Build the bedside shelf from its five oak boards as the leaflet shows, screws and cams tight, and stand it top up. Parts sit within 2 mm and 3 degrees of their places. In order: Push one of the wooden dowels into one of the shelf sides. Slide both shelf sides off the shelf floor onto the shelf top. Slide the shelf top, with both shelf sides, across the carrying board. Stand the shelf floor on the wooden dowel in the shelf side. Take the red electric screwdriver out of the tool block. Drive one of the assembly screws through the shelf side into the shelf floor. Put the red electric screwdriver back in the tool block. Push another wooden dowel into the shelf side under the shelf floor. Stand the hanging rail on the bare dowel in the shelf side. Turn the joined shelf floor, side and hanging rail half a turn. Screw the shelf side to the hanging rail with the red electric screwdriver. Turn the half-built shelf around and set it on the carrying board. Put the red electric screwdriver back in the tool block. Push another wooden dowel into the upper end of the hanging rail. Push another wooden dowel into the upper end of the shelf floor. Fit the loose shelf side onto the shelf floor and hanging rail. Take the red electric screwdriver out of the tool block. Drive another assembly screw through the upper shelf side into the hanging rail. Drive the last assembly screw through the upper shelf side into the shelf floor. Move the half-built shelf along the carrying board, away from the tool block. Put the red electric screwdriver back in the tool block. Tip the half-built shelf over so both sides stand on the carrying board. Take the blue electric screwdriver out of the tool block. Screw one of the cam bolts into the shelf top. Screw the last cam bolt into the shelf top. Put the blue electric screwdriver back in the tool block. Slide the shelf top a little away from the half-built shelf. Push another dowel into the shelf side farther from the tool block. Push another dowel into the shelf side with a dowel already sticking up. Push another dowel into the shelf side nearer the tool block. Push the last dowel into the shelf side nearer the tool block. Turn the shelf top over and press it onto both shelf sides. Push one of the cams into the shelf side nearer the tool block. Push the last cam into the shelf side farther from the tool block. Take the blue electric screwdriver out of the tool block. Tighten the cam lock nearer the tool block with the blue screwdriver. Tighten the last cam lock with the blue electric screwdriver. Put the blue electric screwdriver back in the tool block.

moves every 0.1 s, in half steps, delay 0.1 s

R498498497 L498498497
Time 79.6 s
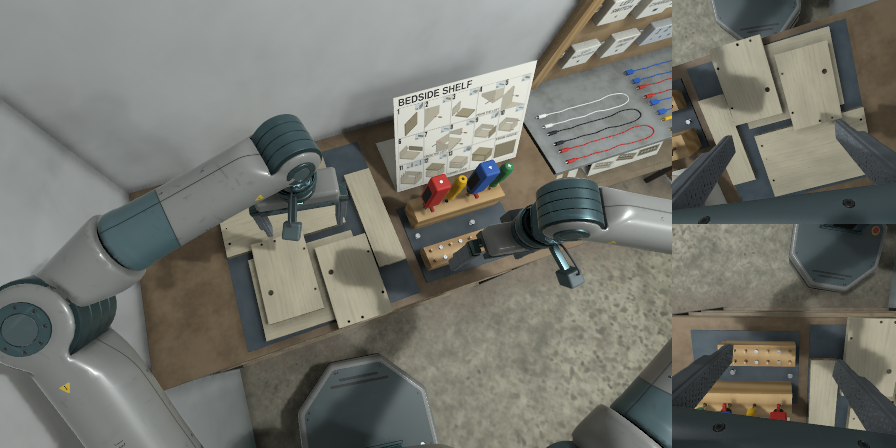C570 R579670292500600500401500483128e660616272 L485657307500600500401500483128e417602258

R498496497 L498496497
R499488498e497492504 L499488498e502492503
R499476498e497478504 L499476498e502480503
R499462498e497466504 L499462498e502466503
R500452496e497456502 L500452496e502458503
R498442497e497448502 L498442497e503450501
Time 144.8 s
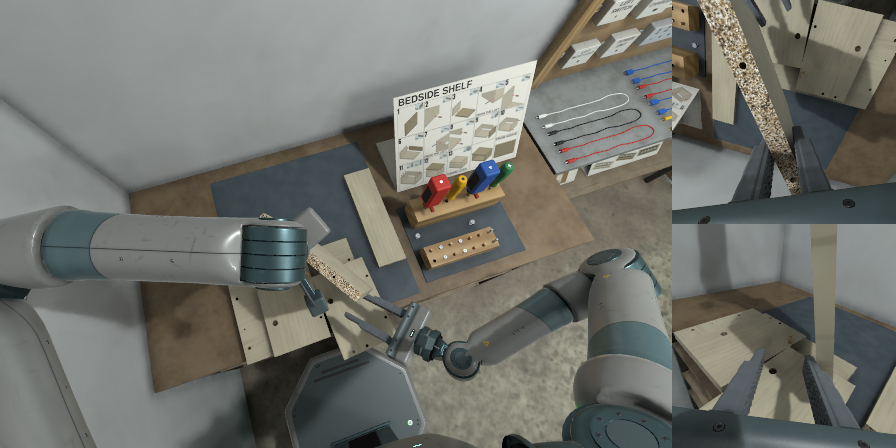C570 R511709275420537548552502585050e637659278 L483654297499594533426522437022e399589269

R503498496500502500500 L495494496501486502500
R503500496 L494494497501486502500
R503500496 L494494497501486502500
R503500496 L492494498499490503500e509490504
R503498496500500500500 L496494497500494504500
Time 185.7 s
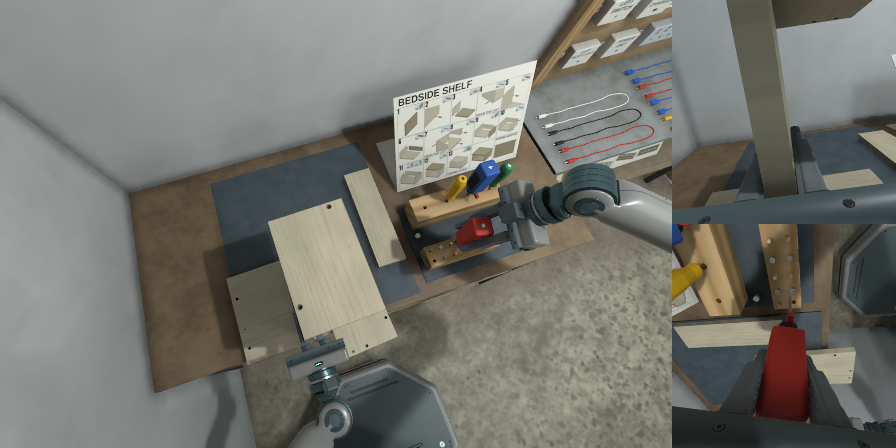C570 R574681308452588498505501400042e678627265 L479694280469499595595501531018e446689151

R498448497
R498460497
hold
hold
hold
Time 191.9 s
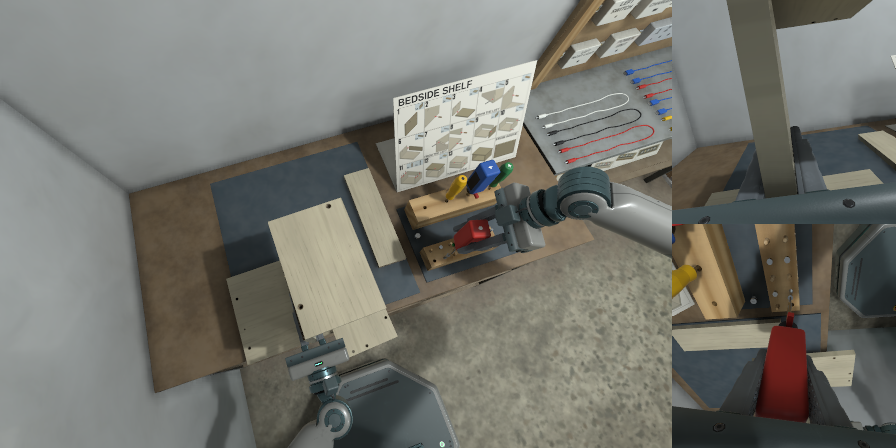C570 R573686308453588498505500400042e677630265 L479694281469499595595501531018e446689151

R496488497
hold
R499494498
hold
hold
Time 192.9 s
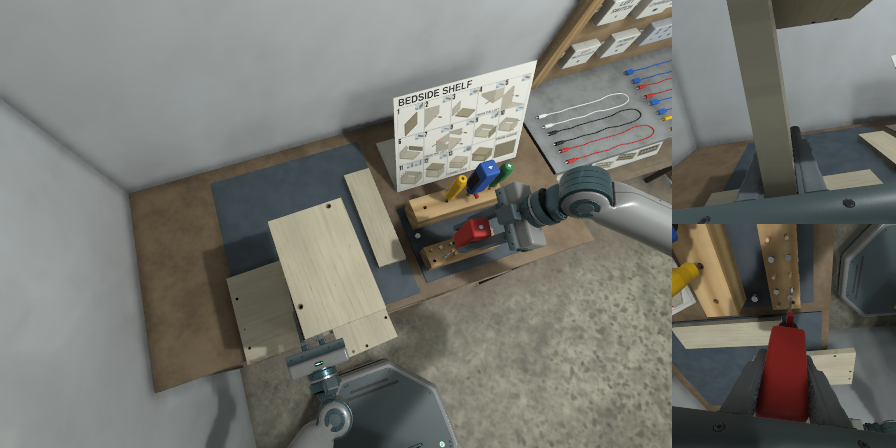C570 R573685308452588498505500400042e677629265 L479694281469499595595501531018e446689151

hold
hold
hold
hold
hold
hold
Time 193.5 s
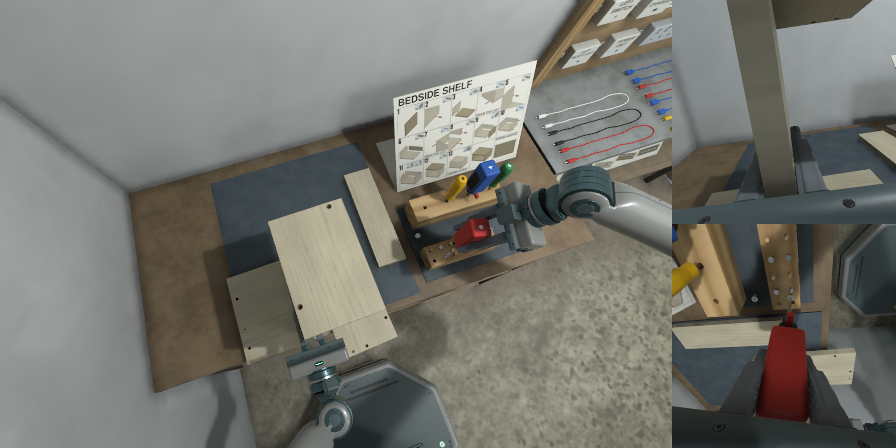C570 R573685308452588498505500400042e677629265 L479694281469499595595501531018e446689151

hold
R500504496
R501512497
R503518496499500498500
R503518496
R500516496
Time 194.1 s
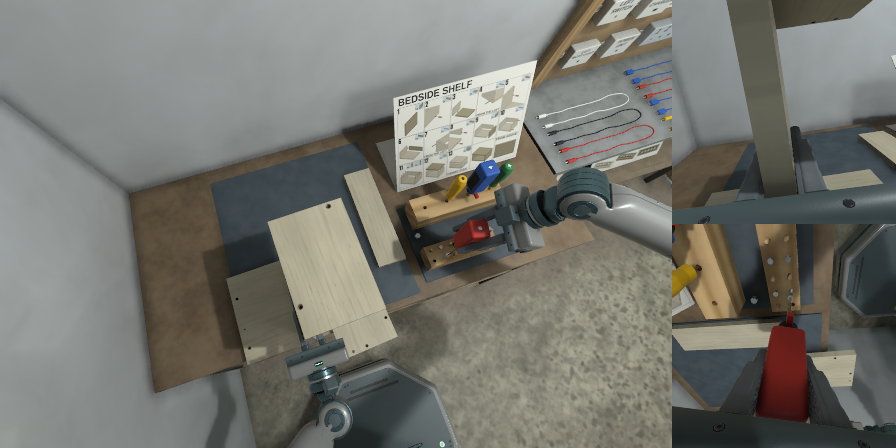C570 R573687308453588497505500400042e677630265 L479694281469499595595501531018e446689151

R500514496
R498512497
R498510497
hold
hold
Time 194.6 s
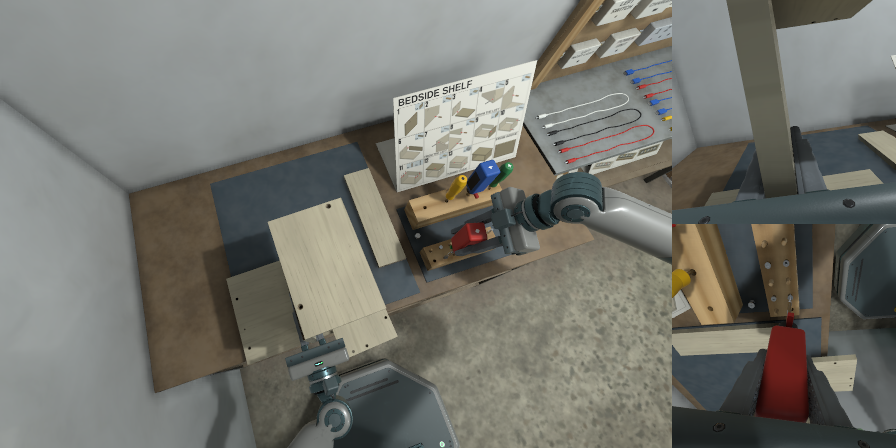C570 R573691308453588497505500400042e677632264 L479694281469499595595501531018e446689151

R499498498
hold
hold
hold
hold
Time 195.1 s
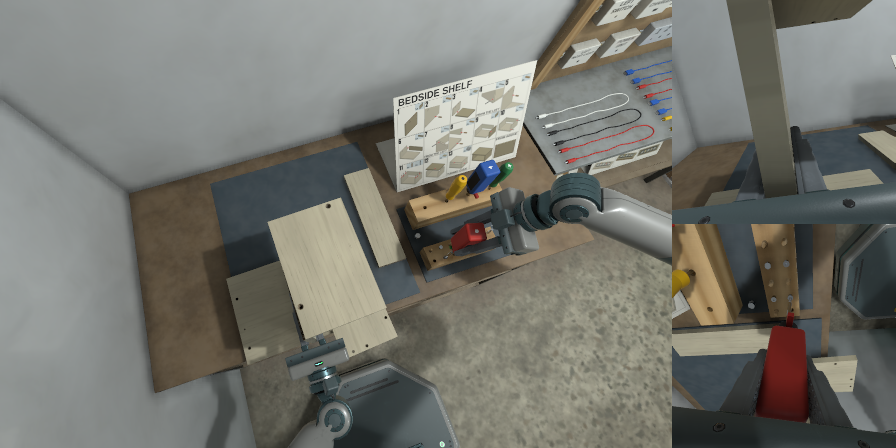C570 R573691308453588497505500400042e677632264 L479694281469499595595501531018e446689151

R498488497
R499478498501500497500
R499468498
R499466498
R499474498
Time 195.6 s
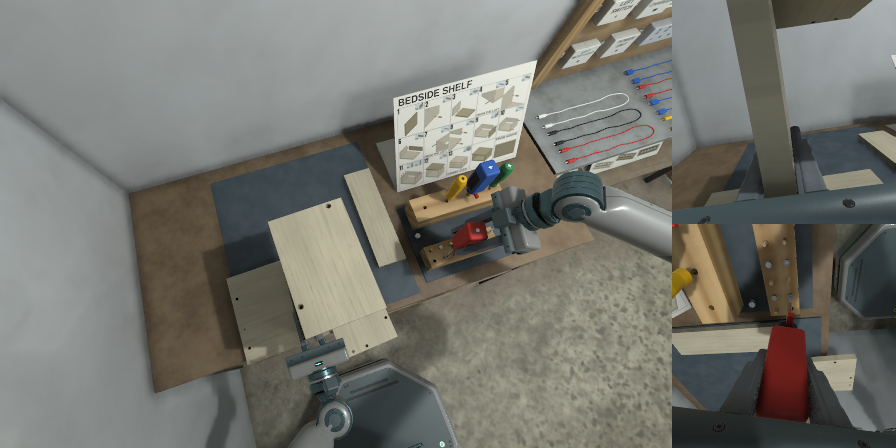C570 R573688308454589497505500400042e677630265 L479694281469499595595501531018e446689151

hold
hold
R498496497
hold
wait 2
R498492497501500502500
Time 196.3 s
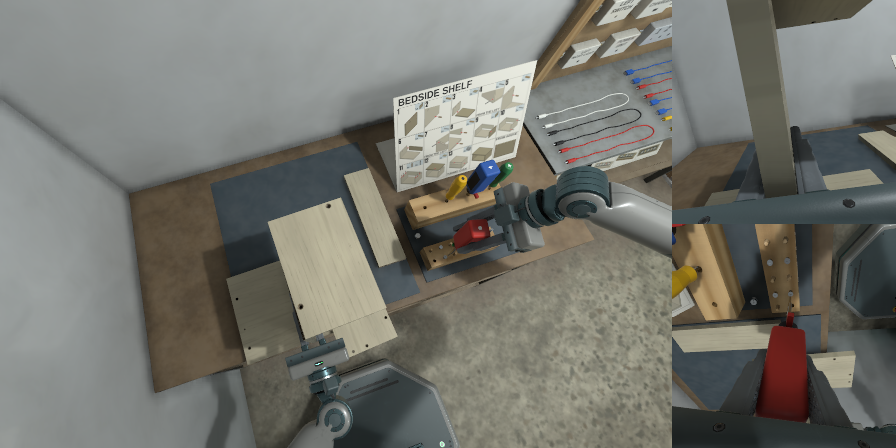C570 R573686308454589497505500400042e677630265 L479694281469499595595501531018e446689151

R496488497
hold
R499490498501500502500
hold
hold
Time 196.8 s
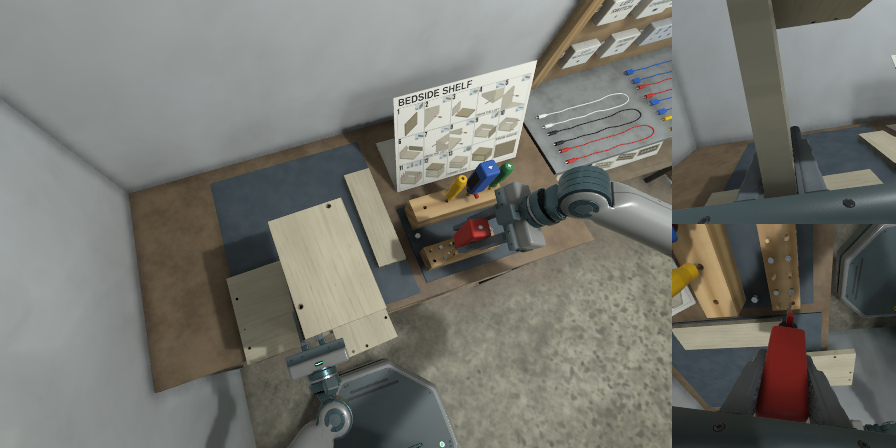C570 R573685308453588498505500400042e677629265 L479694281469499595595501531018e446689151

R498496497
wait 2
R501504497
R501512497
R503520496497500499500
R501520497
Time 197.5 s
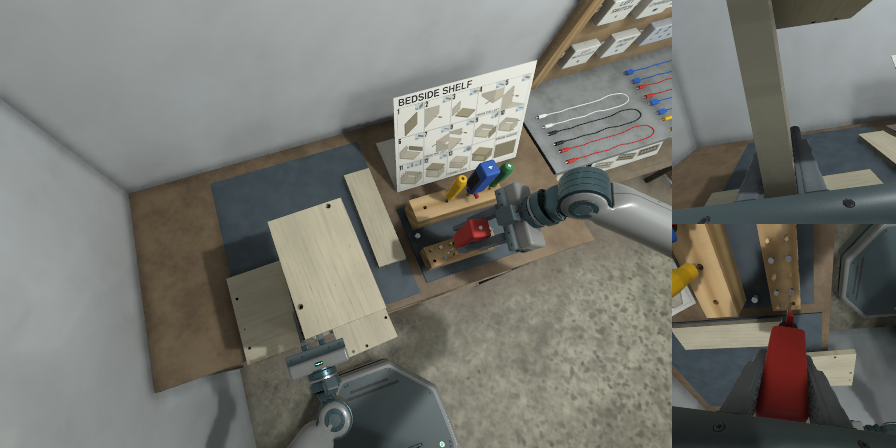C570 R573687308452588498505500400042e677630265 L479694281469499595595501531018e446689151

R500516496
R498512497
R498510497
R498510497
hold
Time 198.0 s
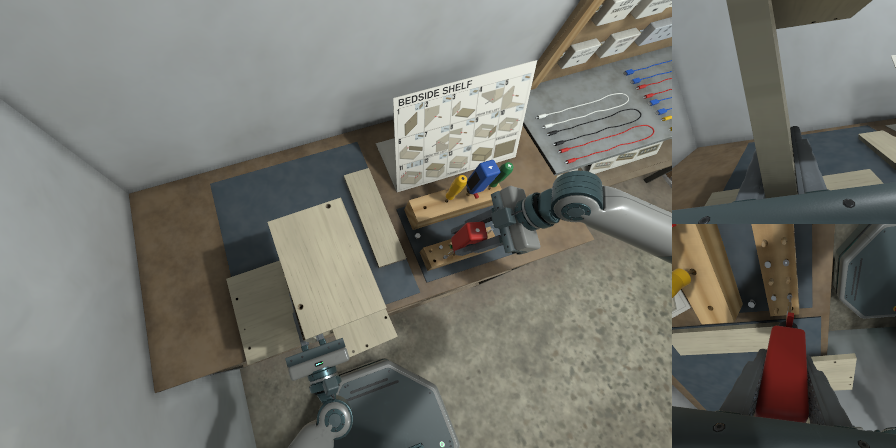C570 R573690308453588497505499400042e677632264 L479694281469499595595501531018e446689151

hold
hold
hold
hold
R499502498
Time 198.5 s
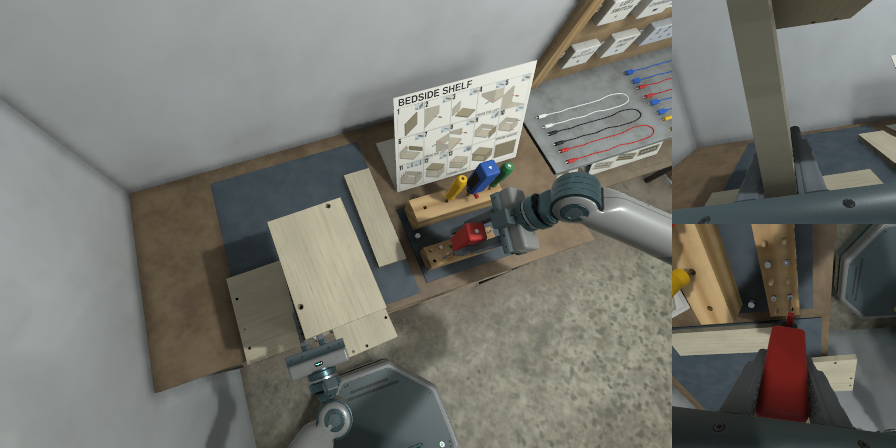C570 R573691308453588497505499400042e677632264 L479694281469499595595501531018e446689151

R498502497
hold
hold
hold
hold
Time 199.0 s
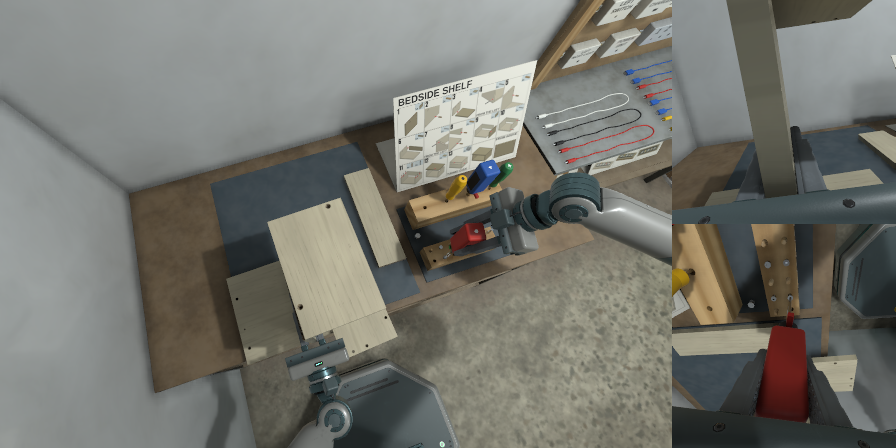C570 R573691308453588497505499400042e677632264 L479694280469499595595501531018e446689151

hold
R500500496
hold
hold
hold
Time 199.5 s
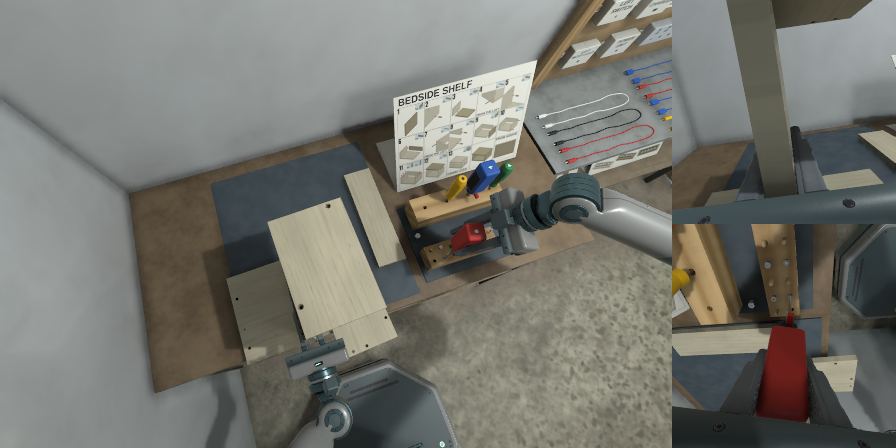C570 R573691308453588497505500400042e677632264 L479694280469499595595501531018e446689151

R498498497
R498492497
R498484497
R498476497
R498468497
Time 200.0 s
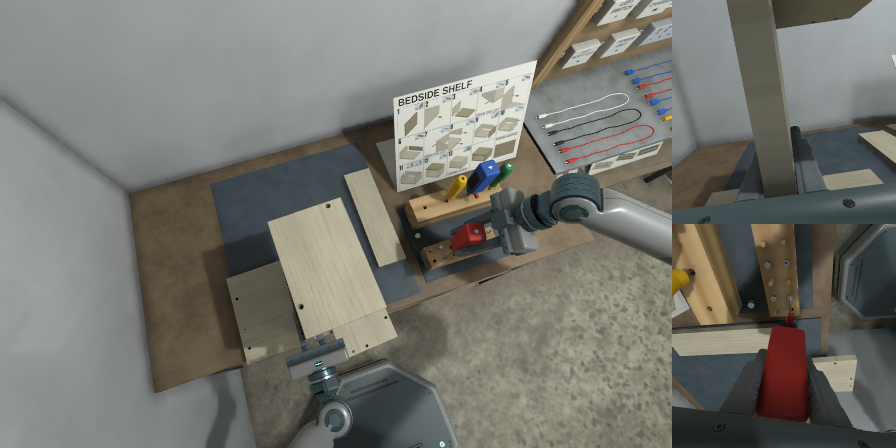C570 R573690308453588497505499400042e677631264 L479694281469499595595501531018e446689151

R498462497
R498458497
R499456498
R499456498
R499450498
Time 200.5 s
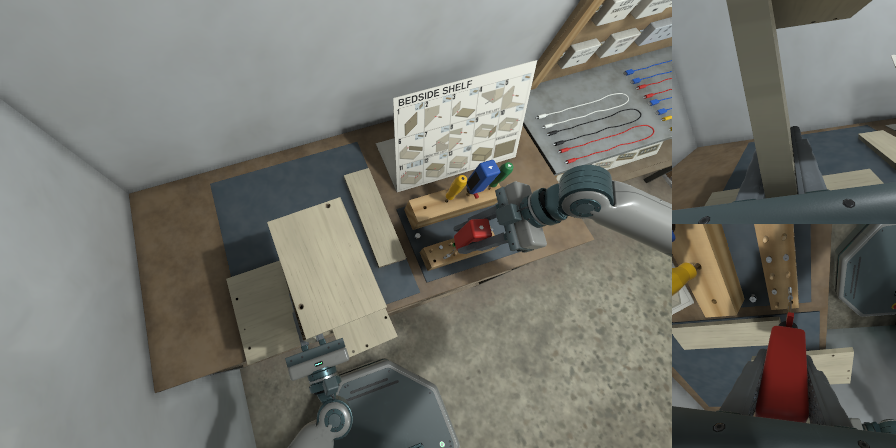C570 R573683307453588497505499400042e677628266 L479694281469499595595501531018e446689151

R498446497
R498458497
hold
hold
hold
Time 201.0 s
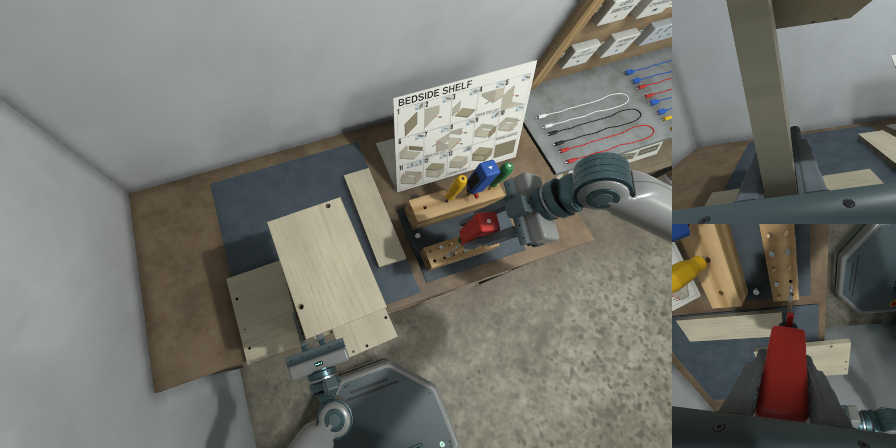C570 R573675307453588497505499400042e677626267 L479694280469499595595501531018e446689151

R493476495
R483454491498498501500
R455428482497492504500
R430414473494486506500e448492555
R408402462491482505500e427492571
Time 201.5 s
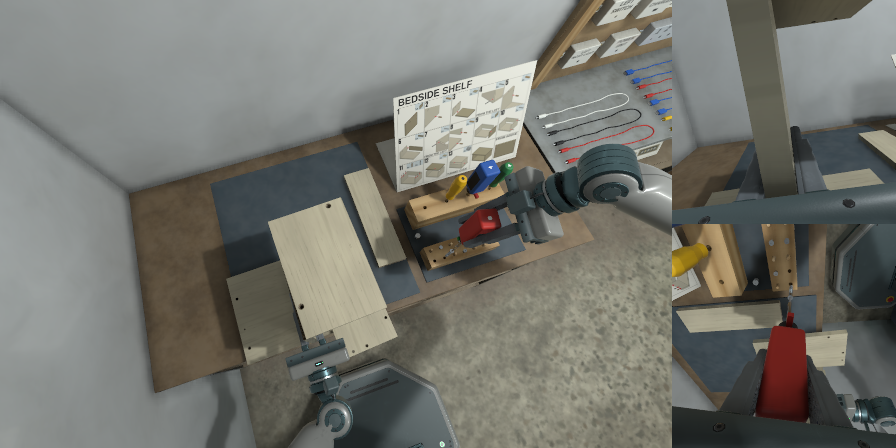C570 R567665305451587494509498400042e673625272 L479694281469499595595501531018e446689151

R401396459489482504500
R399392456489482501500
R404390455490484499500
R408388455494488494500
R413386455497490490500
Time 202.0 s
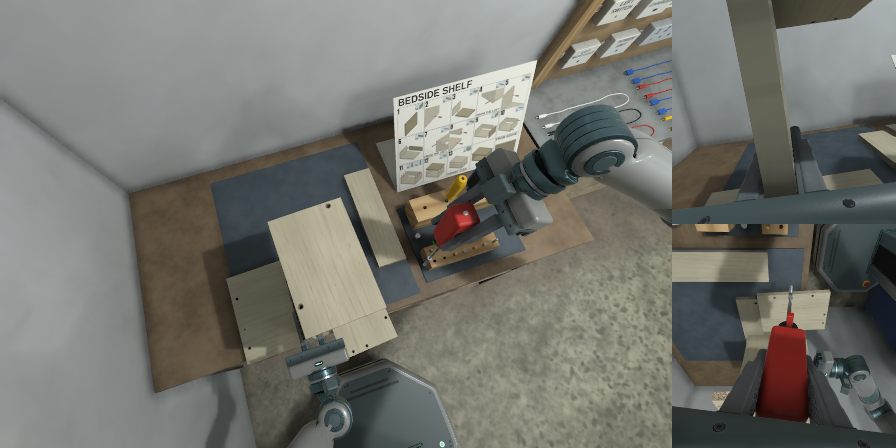C570 R546642296453586481521490403042e651620289 L479694281469499595595501531018e446689151

R416384458501496486500
R420382460505500484500
R421384462511506482500
R418386461513508483500e373382544
R411392461515512487500e386358530 Le504502503
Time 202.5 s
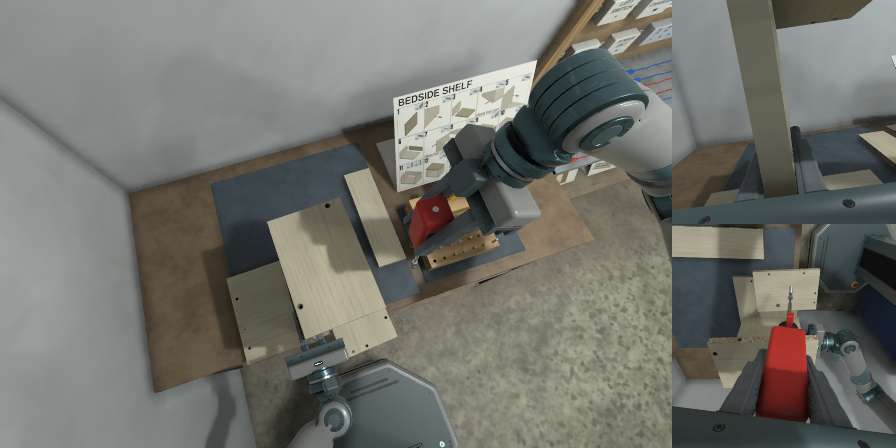C570 R528618288464592485519492402042e624600303 L479694281469499595595501531018e446689151

R405400457516514491500e387360515
R394412450515514498500
R385426443512512505500
R376444439507510512500
R371458435504510519500
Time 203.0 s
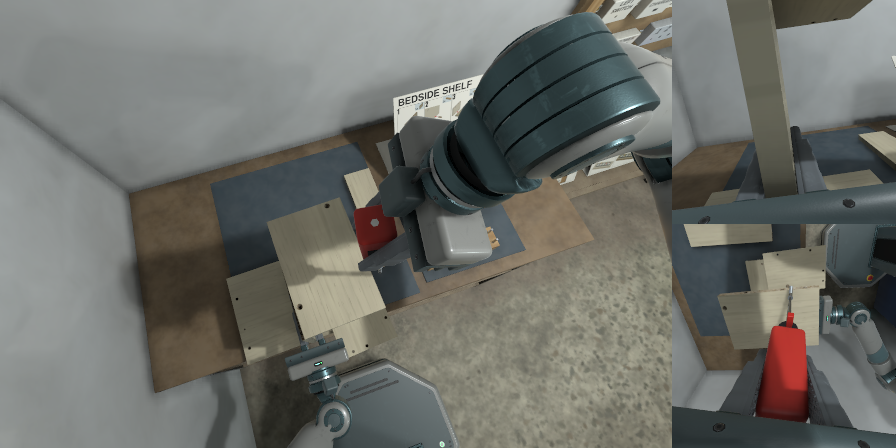C570 R504600277465594498509501400042e598576304 L479694280469499595595500531018e446689150

R373474434500508525500
R384486437499506526500
R416512453497504520500
R451530470498502513500
R481530487
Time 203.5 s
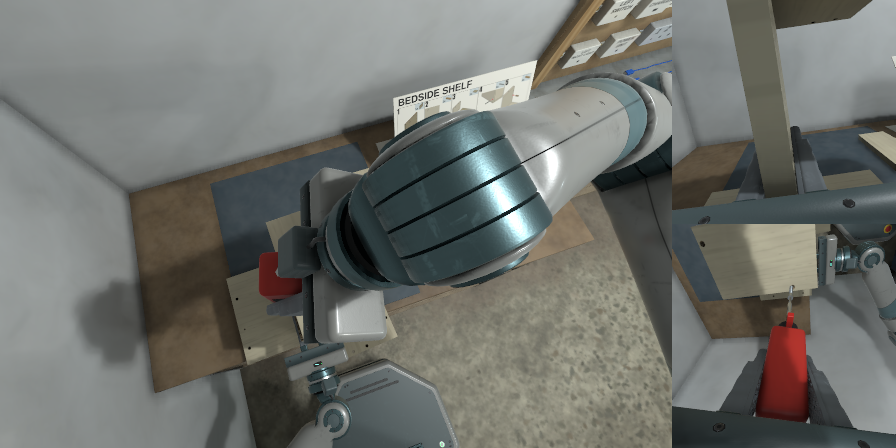C570 R481600266452588499505502400042e581577302 L478694280469499595595500531018e446689150

hold
R505502497
hold
hold
hold
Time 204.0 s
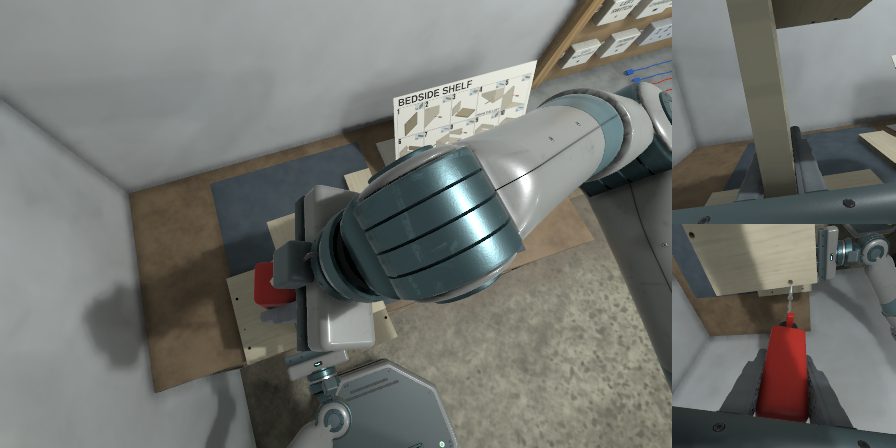C570 R481602265451587499504501400042e581579302 L479694280469499595595501531018e446689150

hold
R504496500
R507496501
hold
hold
hold
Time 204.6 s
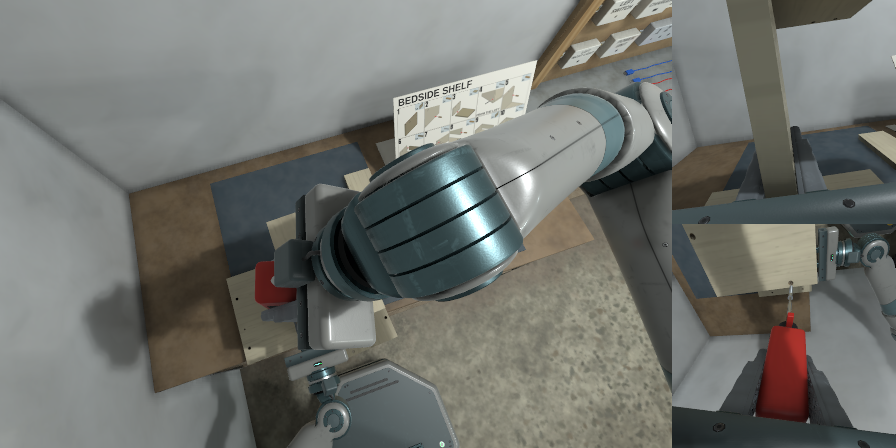C570 R481602265451587499505501400042e581579302 L479694280469499595595501531018e446689150

R503508501
R501520502
R503528501
R502528499
R503526498
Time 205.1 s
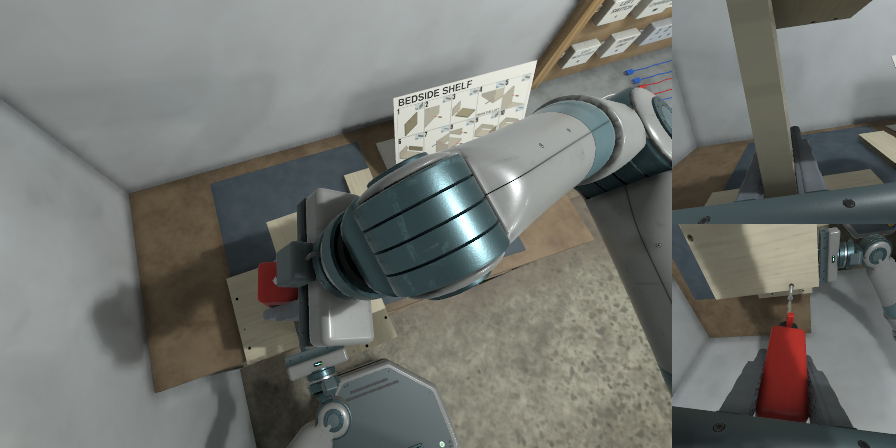C570 R481606266451587499504501400042e582582303 L478694280469499595595501531018e446689150

R503524496
R502520499
R500518500
R501516497
R499522498499498498500
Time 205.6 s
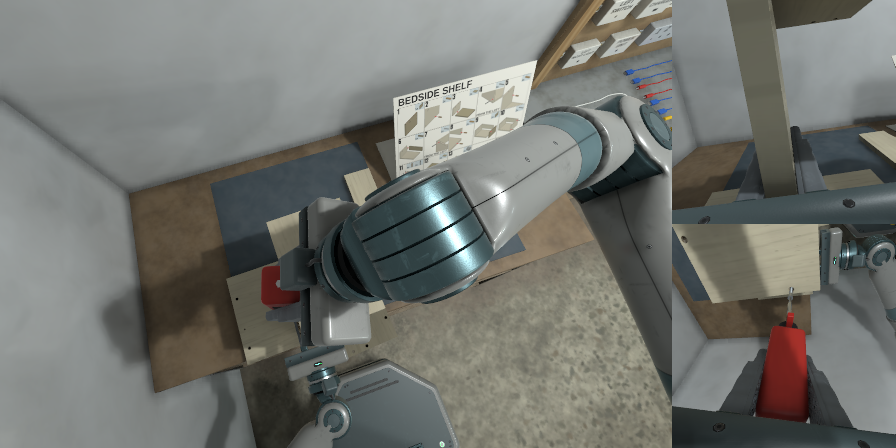C570 R481610266450587499505502400042e582585303 L478694280469499595595500531018e446689150

R499524498
R500526500
R500526500
R499528498
R499530498
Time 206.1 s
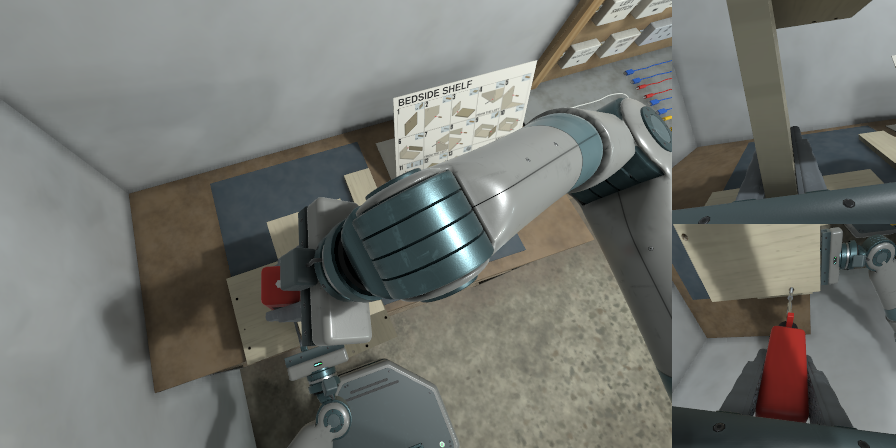C570 R480610266450586498506501400042e583586303 L479694280469499595595501531018e446689151

hold
R500532500
hold
R500534500498502497500
R500530500
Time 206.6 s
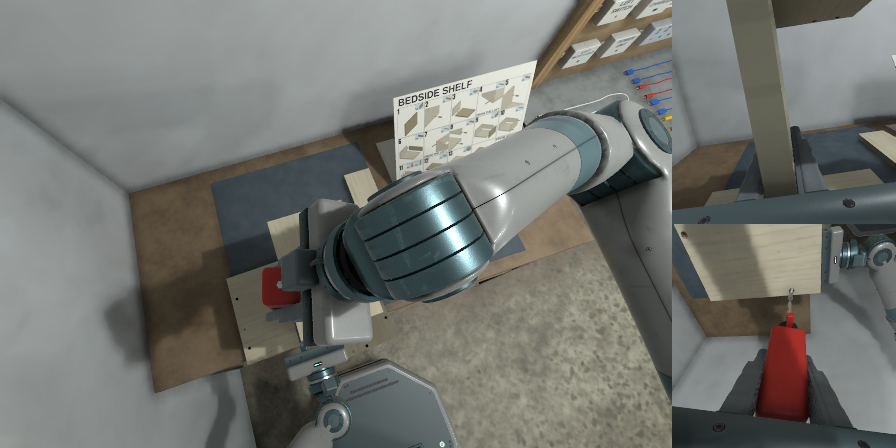C570 R480611266450586498506501400042e583587303 L479694280469499595595501531018e446689151

hold
R500528500
R500528500
R500528500
R500528500
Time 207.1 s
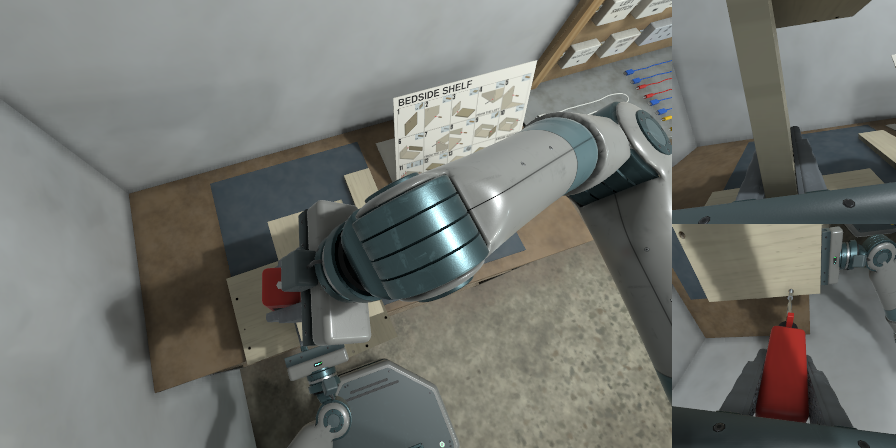C570 R480612266450586498506501400042e583587303 L479694280469500595595501531018e446689151

R500528500
R500528500
R501528502
R501528502
R501528502
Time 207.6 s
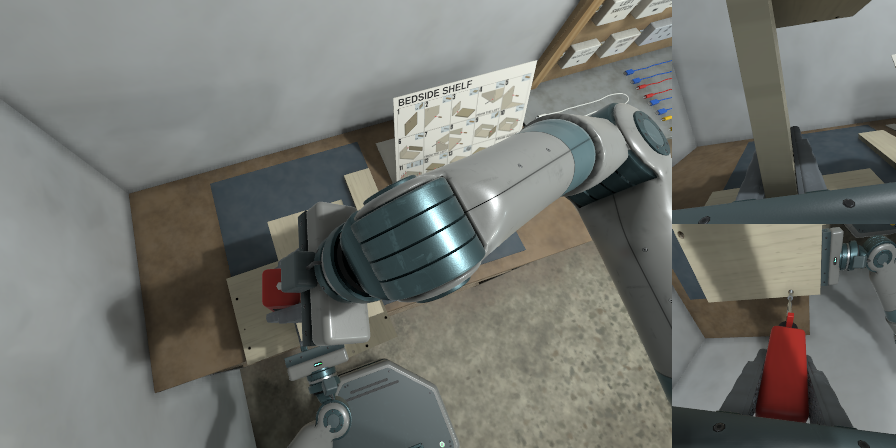C570 R480613266450586498506501400042e583588303 L479694280469500595595501531018e446689151

hold
R500528500
R500528500
hold
R501528502
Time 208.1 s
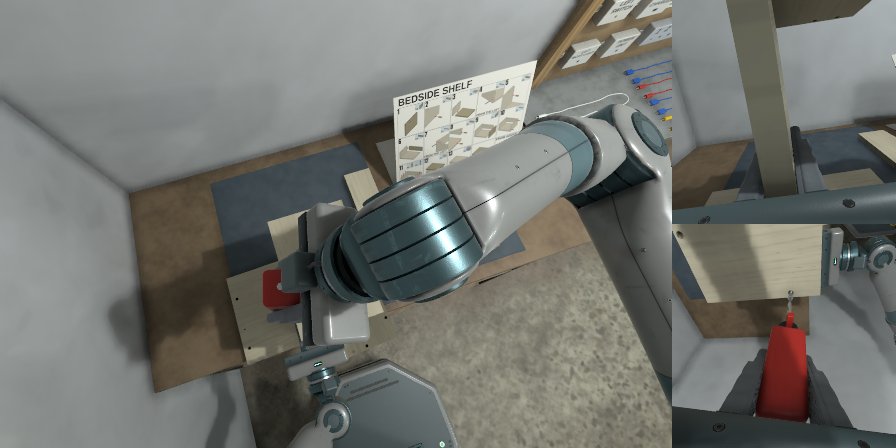C570 R480613266450586498507501400042e583588303 L479694280469500595595501531018e446689151

R501528502
R501528502
R501528502
R501528502
R501528502
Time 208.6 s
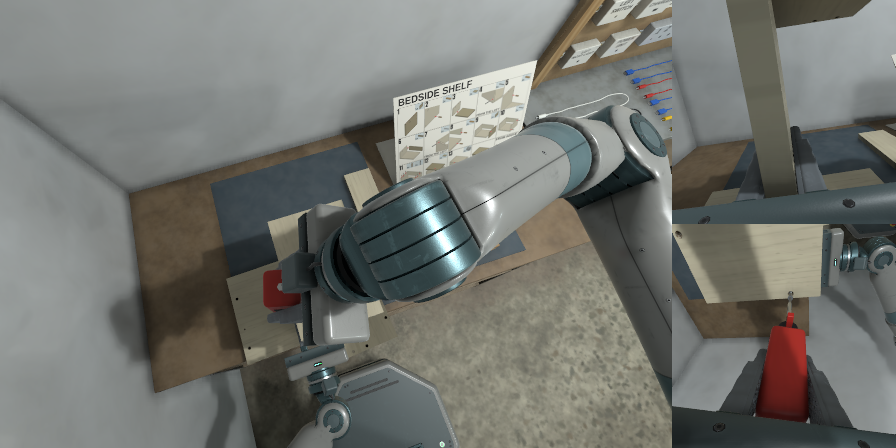C570 R480614266450586497507501400042e583589303 L479694280469500595595501531018e446689151

R501528502
R501528502
R501528502
R501528502
R501528502
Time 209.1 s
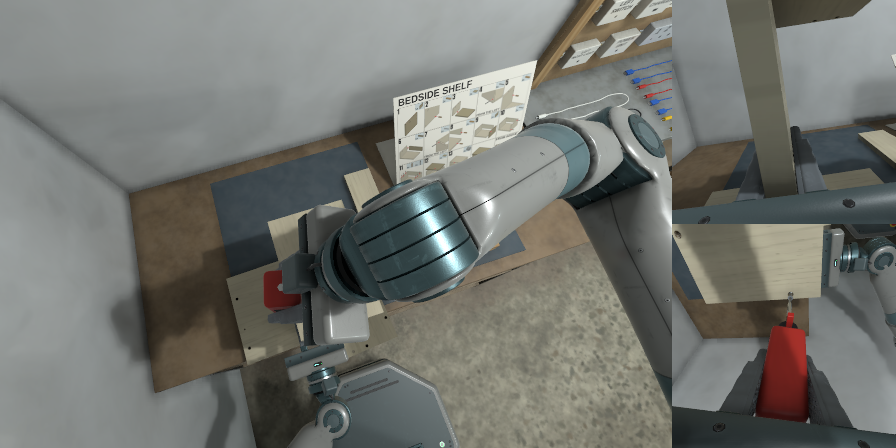C570 R480615266450586497507501400042e583589303 L479694280469500595595501531018e446689151

R501528502
R501528502
R501528502
R501528502
hold
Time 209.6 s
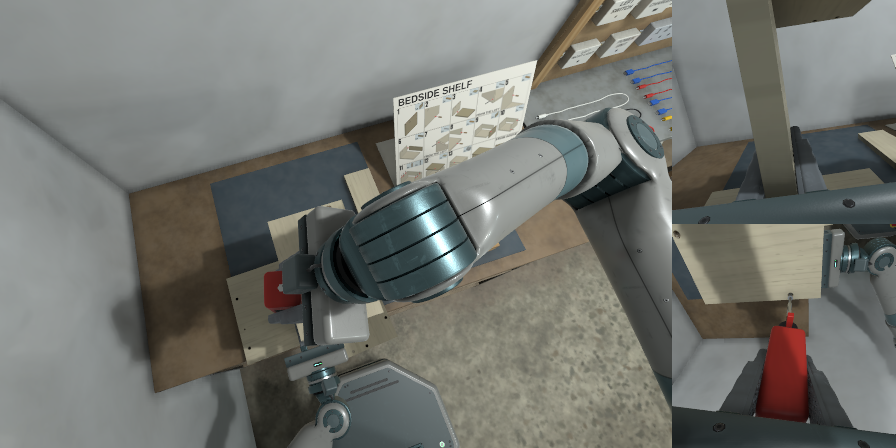C570 R480615266450587497508501400042e583590303 L479694280469500595595501531018e446689151

hold
hold
hold
hold
hold
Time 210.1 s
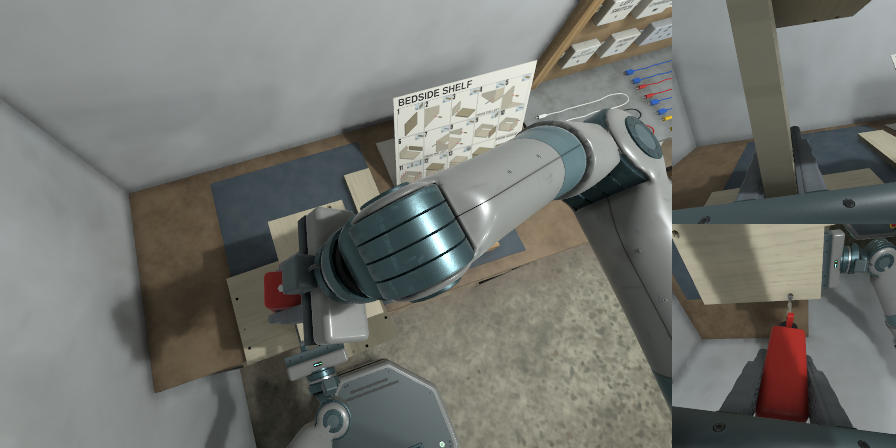C570 R480616266450587497508501400042e583590303 L479694280469500595595501531018e446689151

R501522502
hold
R501522502
R501522502
R501522502
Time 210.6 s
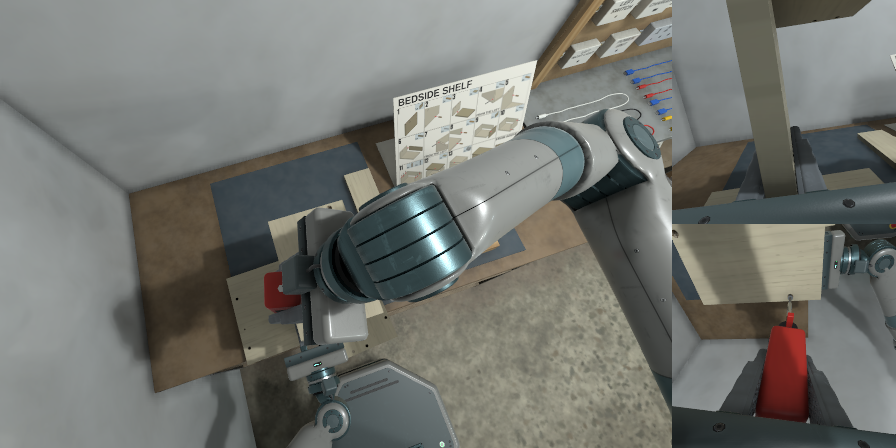C570 R480617266450587497508501400042e583591303 L479694280470500595595501530018e446689151

R503522501
R501524502
hold
R501524502
R501524502
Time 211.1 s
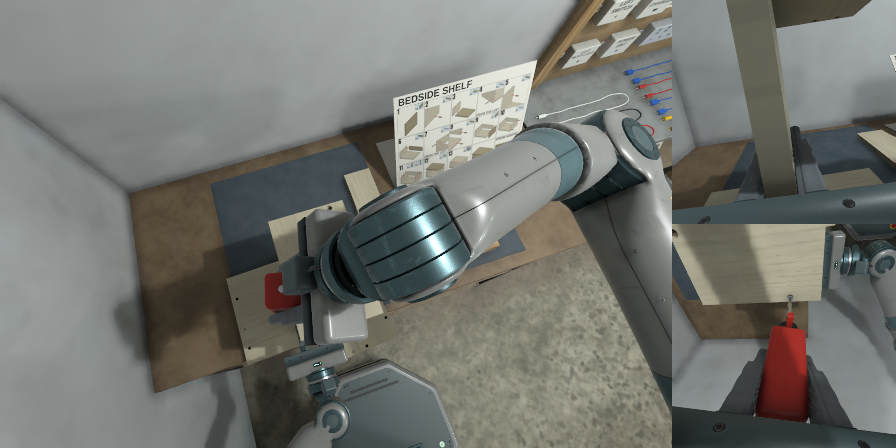C570 R480617266450587497509501400042e583591303 L479694280470500595595501530018e446689151

R501524502
R502524503
R502524503
R502526503
hold
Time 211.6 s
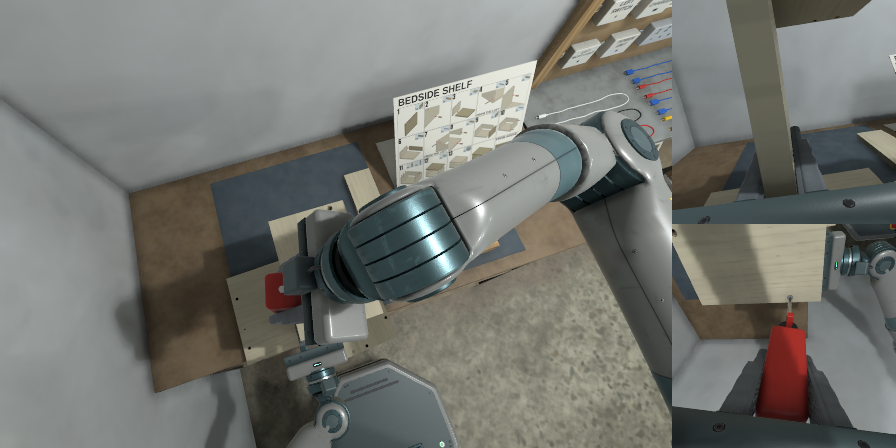C570 R480618266450587496509501400042e583592303 L479694280470500595595501530018e445688151

R501524502
hold
hold
R503518501499508498500
R503510501499504498500
R502504499500502500500
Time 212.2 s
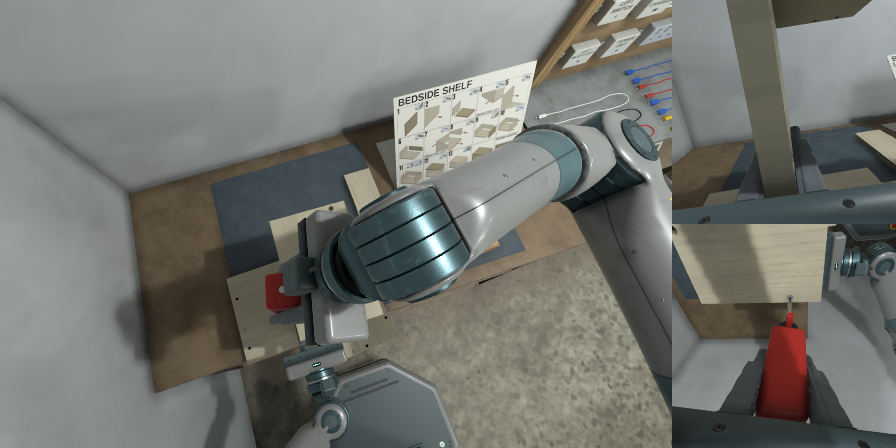C570 R480618266450586496509501400042e584592303 L479694280471500596596501529018e445688150

R503498498500502500500
hold
hold
R503496498500502500500
hold
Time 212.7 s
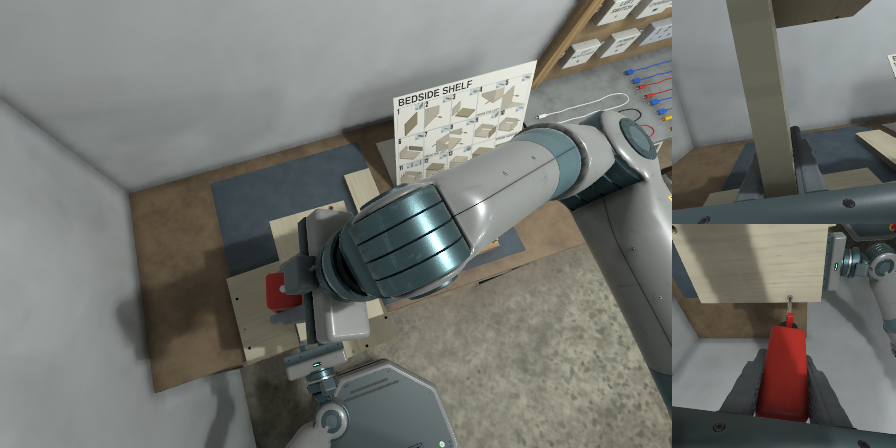C570 R480618266450586496511501401042e584592303 L479694280471500596596501529018e445688150

hold
R503486498500504500500
R503472496
R503452496
R508434498500506500500
R524444514503508496500
